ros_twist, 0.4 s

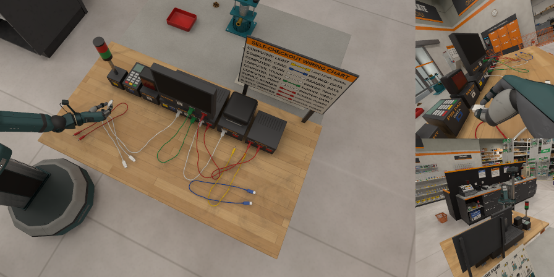R 467 590 965, -4 90 -43, 100 4 -1, 3, tips 16 35 124, 16 61 125, 7 45 63. Base. Camera 1163 276 2088, -15 31 -94, 90 44 0

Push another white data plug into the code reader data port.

twist: {linear: {x: 0.182, y: 0.087, z: -0.066}, angular: {x: -0.14, y: 0.02, z: -0.09}}
gripper: {position: 0.000}
thumb: {thumb_x: 0.000, thumb_y: 0.003, thumb_z: -0.001}
index: {index_x: 0.000, index_y: -0.004, index_z: -0.001}
middle: {middle_x: 0.000, middle_y: 0.000, middle_z: 0.000}
cmd_vel: {linear: {x: 0.000, y: 0.000}, angular: {z: 0.000}}
